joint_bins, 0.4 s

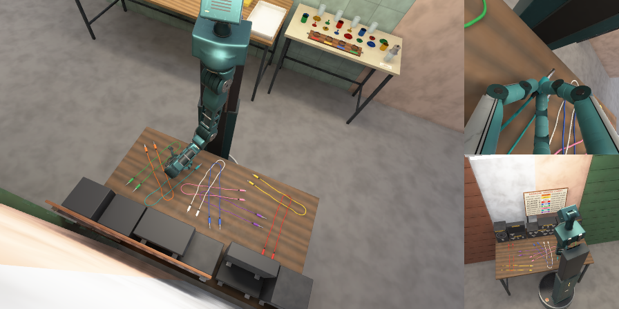R joints 33 3 76 -33 -105 -133, 171 -120 55, -62 46 -64, 26 89 38, 9, tips 0 -15 152, 8 4 150, -13 8 152. Torso joints 801. Base. Camera 804 85 1374, -48 3 -88, -14 98 11

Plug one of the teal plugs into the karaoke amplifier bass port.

129 117 172 144 109 151 0 128 128 128 128 128 128 128 128 128 128 128 128 128
